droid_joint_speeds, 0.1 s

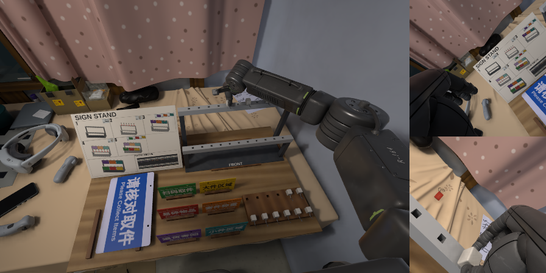R joints 75 29 -81 67 48 -60 43, 691 -186 342, 1 -11 -99, 100 3 1, 10, tips 12 24 104, 12 55 106, 5 38 53, -9 36 47, -18 35 42. L joints 72 135 -45 141 114 -63 15, 266 386 582, 0 0 -100, -100 0 0, 81, tips 13 10 103, 18 -89 104, 3 -90 105, -11 -90 102, -24 -88 86. Torso joints 915. Base. Head -8 50. Camera 129 -10 821, 64 -9 -77, -14 -99 0

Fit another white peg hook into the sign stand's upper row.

[0.00, 0.00, 0.00, 0.00, 0.00, 0.00, 0.00, 0.83, 0.000, -0.024, 0.000, 0.000, 0.026, 0.000, 0.000, 0.000, 0.000, 0.000, 0.000, 0.000, 0.000, 0.000, 0.000, 0.00, 0.00, 0.00, 0.00, 0.00, 0.00, 0.00, 0.00, 0.000, 0.000, 0.000, 0.000, 0.000, 0.000, 0.000, 0.000, 0.000, 0.000, 0.000, 0.000, 0.000, 0.000, 0.000, 0.000, 0.000, 0.000, 0.00, 0.00, 0.00]
